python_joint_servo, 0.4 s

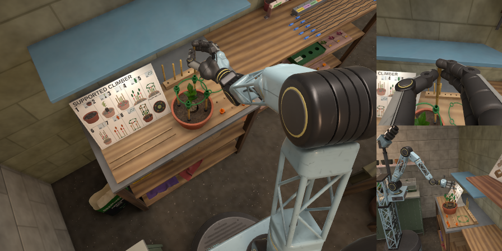R joints 21 24 4 124 -30 -48 103, 832 -129 1292, 97 10 -21, 11 -99 2, 3, tips 0 -14 175, 30 1 174, 0 13 179, -30 96 176. Torso joints 638. Base. Camera 209 182 2051, 40 -16 -90, -44 -90 -3
arm.servo_j([0.359, 0.421, 0.067, 2.157, -0.526, -0.842, 1.804])
arm.gripper.move(0.003)
arm.move_thumb(0.000, -0.014, 0.175)
arm.move_index(0.030, 0.001, 0.174)
arm.move_middle(0.000, 0.013, 0.179)
arm.move_ring(-0.030, 0.096, 0.176)
torso.move(0.638)
base.move(0.000, 0.000, 0.000)

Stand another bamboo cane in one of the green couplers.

arm.servo_j([0.357, 0.438, 0.066, 2.155, -0.519, -0.855, 1.794])
arm.gripper.move(0.000)
arm.move_thumb(0.000, -0.004, 0.171)
arm.move_middle(0.000, -0.003, 0.172)
